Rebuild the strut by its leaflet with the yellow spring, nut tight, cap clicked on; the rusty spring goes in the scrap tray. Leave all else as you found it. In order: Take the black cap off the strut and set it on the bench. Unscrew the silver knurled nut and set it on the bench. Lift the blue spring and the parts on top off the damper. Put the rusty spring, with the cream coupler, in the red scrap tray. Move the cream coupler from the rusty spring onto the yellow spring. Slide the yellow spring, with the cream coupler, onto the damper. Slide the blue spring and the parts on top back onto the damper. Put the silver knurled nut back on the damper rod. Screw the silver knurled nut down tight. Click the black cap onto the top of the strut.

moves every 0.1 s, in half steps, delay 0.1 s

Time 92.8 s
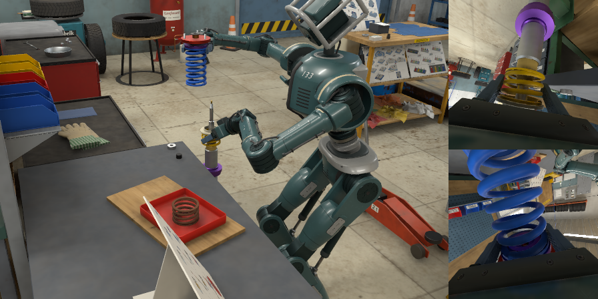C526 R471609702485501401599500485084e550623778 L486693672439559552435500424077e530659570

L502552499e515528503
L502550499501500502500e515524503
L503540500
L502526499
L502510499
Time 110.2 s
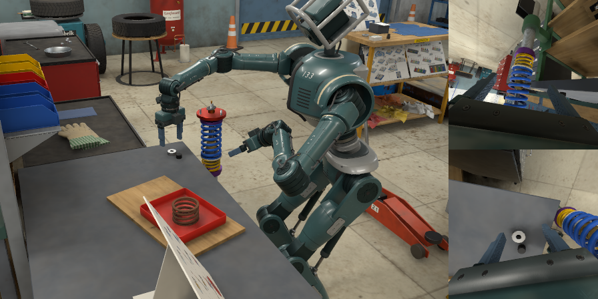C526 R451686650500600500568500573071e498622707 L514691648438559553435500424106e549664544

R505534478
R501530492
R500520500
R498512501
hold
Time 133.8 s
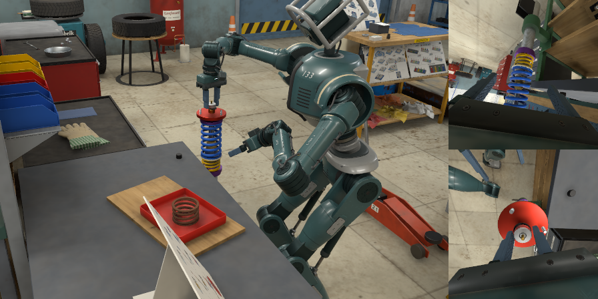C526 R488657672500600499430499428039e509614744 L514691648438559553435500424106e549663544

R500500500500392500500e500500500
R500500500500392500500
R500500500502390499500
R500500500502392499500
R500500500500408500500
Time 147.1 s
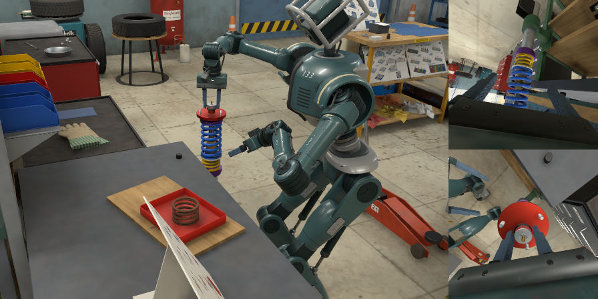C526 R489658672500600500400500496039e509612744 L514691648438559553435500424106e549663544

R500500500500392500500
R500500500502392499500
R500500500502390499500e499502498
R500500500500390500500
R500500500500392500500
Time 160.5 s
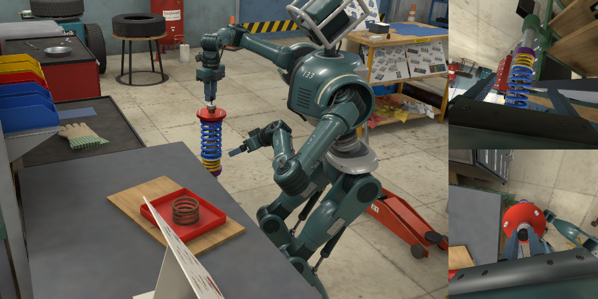C526 R487650672500600500568500573019e511604743 L514691648438558553435500424106e549663544

R500526500
R502530499
R497502500500500500500
R500500500500500497500
hold
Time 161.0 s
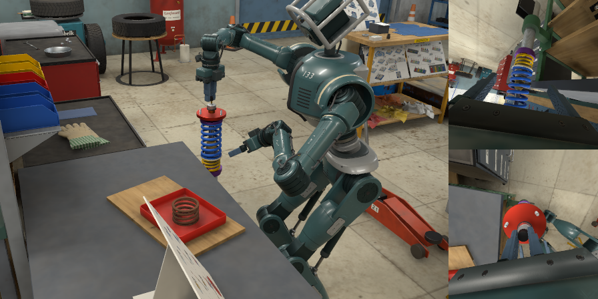C526 R487651673500600500568500573019e511604743 L514691648438559553435500424106e549664544

hold
R502502499
hold
R502502499
R504502499
R506500498
R506500498
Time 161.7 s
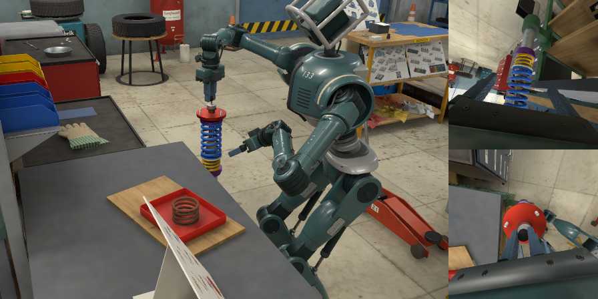C526 R487651672500600500568500573019e510604743 L514691648438559553435500424106e549663544

hold
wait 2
R500500500
R500504500
R500506500
R500508500
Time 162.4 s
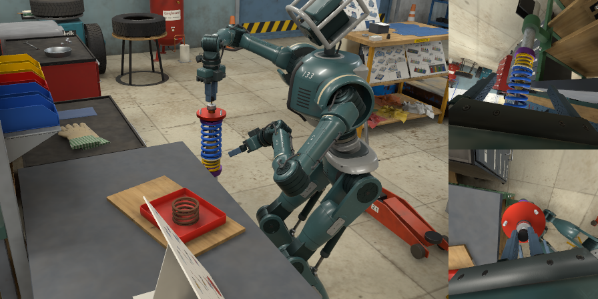C526 R488651672500600500568500573019e510604743 L514691648438559553435500424106e549663544

R500508500
hold
R500504500
R500506500
R500508500
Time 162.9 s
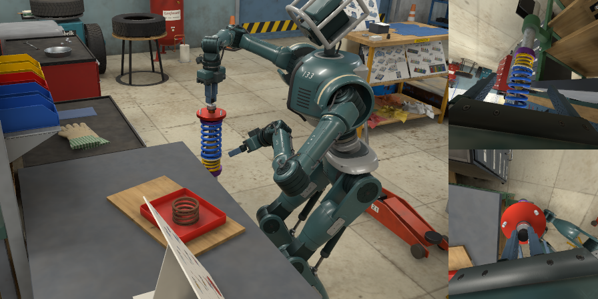C526 R488652672500600500568500573019e510605743 L514691648438559553435500424106e549663544

R499508498
R497508500
hold
R498508501
hold
R497508500
R498506501
R500508500
hold
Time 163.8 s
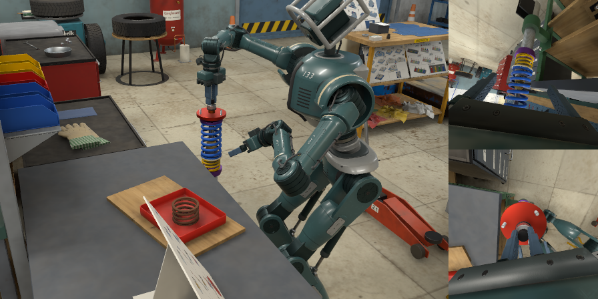C526 R488653672500600500568500573019e510606743 L514691648438558553435500424106e549663544

R499506498
hold
R497508497
R496508498
R494506500
R496506501
hold
R494508502
R495508504
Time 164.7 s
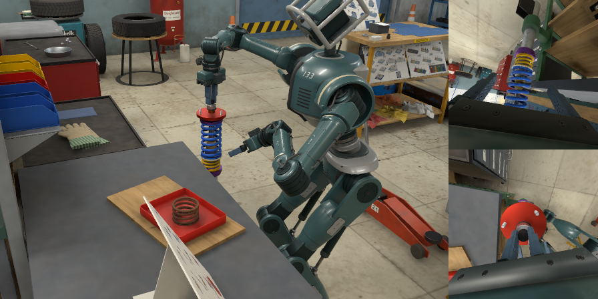C526 R488653672500600500568499573019e510606743 L514691648438558553435500424106e549663544

R498508504
hold
R500506506
R501506504
R501508502
hold
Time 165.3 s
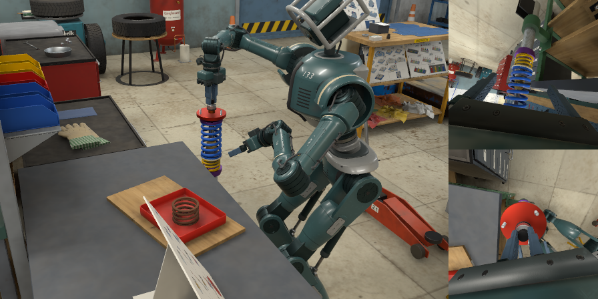C526 R488653672500600500568500573019e510606744 L514691648438558553435500424106e549663544

R503508500
R504508499
R502508496
hold
R500506494
hold
R499508493
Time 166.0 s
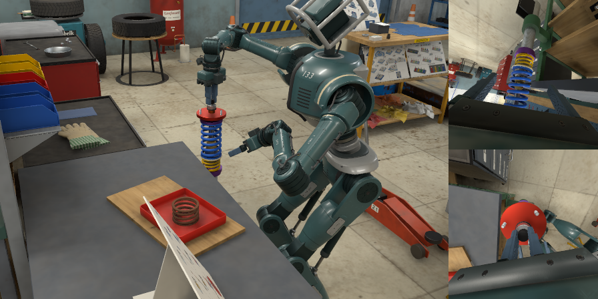C526 R488653672500600501569500573019e510605743 L514691648438559553435500424106e549663544

R496508493
R496506493
R495506494
R493506495
R495506497
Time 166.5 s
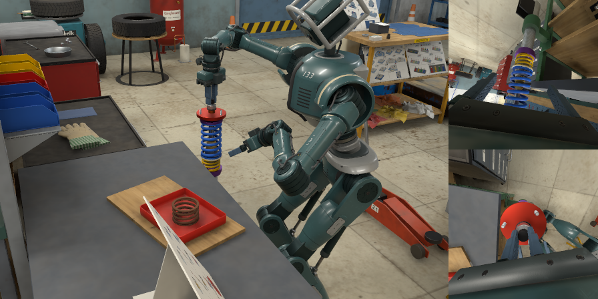C526 R488653672501600501568499573019e510605743 L514691648438559553435500424106e549663544

R497506500
R498506501
R500506503
R501508504
hold
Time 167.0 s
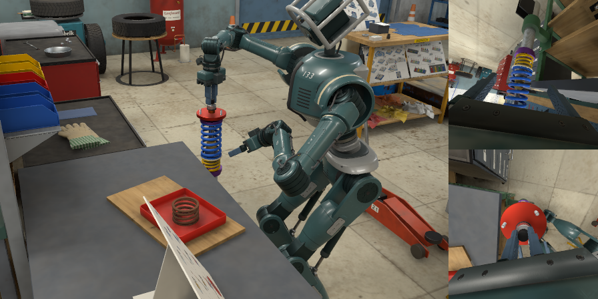C526 R488653672500600500568500573019e510606743 L514691648438558553435500424106e549663544

R503506503
hold
R501508504
R500508506
R501508507
R502508509
R502508512
hold
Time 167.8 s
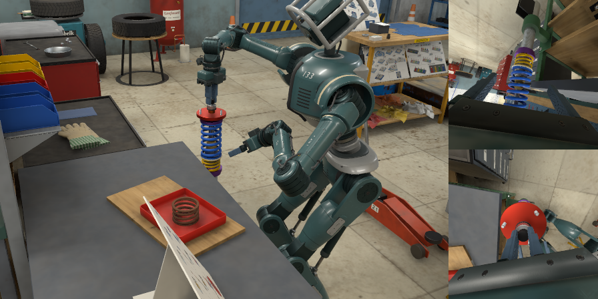C526 R488653672500600499568501573019e511606744 L514691648438558553435500424106e549663544

R503508513
R505508509
R504510505502500499500
R503512503
R503512503499500498500
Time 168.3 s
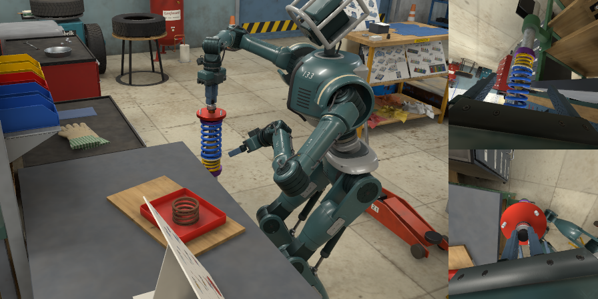C526 R488653672499600498568502573019e511606745 L514691648438558553435500424106e549663544

R500500500500500500500
hold
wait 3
R500500500
R500498500
hold
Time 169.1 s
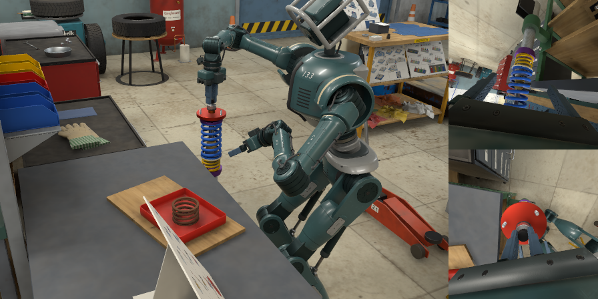C526 R488653672499600499568502573019e511606744 L514691648438559553435500424106e549663544

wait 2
R500502500
R500504500
R500508500
R500510500
R500512500
R500516500
hold
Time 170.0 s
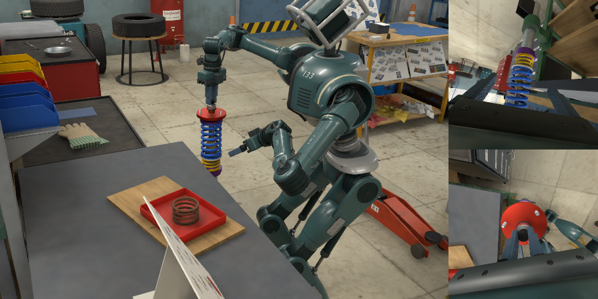C526 R488653672498600498568502573019e511606745 L514691648438558553435500424106e549663544

R500516500
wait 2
R500520500
R500522500
R498524501
R498526501
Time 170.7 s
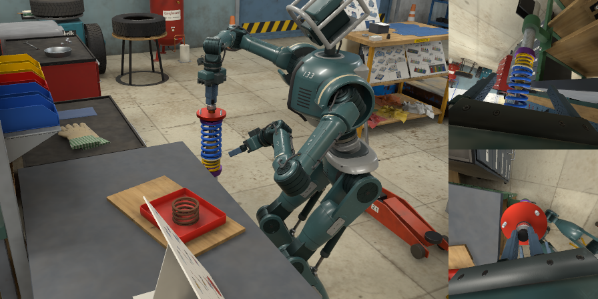C526 R488654672498600498568503573019e511606745 L515691648438558553435500424106e549663544

R498528501
hold
hold
R498512501
R498500501
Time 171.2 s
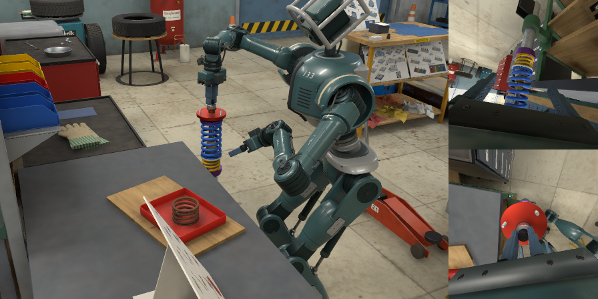C526 R488654672498600498568503573019e511606745 L515691648438558553435500424106e549663544

R498498501
R498496501
hold
hold
R500500500
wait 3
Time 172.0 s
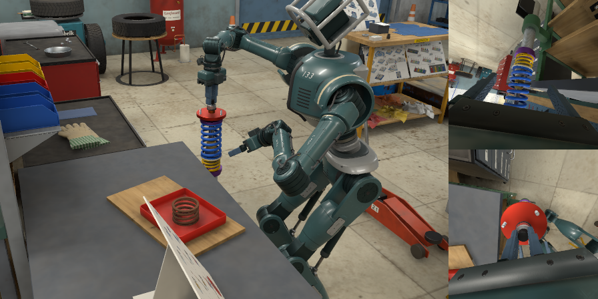C526 R488654672498600498568502573019e511606744 L514691648438559553435500424106e549663544

R500500500500500500525
hold
hold
hold
hold
